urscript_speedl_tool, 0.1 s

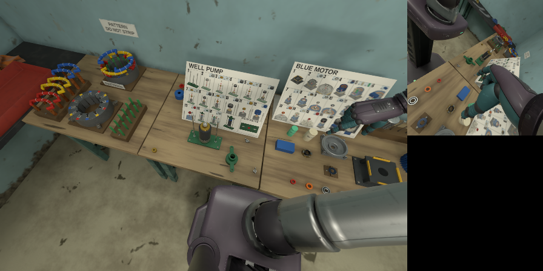R 478 485 280, 0 100 0, -100 0 2, 71, tips 15 -12 123, 15 105 124, 6 43 74, -10 40 66, -21 39 59. Base. Head 17 61. Camera 778, 0 88 48, 100 0 0

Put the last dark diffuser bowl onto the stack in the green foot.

speedl(in_tool([-0.177, 0.097, -0.012, 0.00, -0.20, 0.05]), a=5)
rq_move(129)
set_thumb([0.000, -0.026, 0.003])
set_index([0.000, 0.027, 0.004])
set_middle([0.000, 0.000, 0.000])
set_ring([0.000, 0.000, 0.000])
set_little([0.000, 0.000, 0.000])
set_base([0.000, 0.000, 0.00])
set_head([0.00, 0.00])
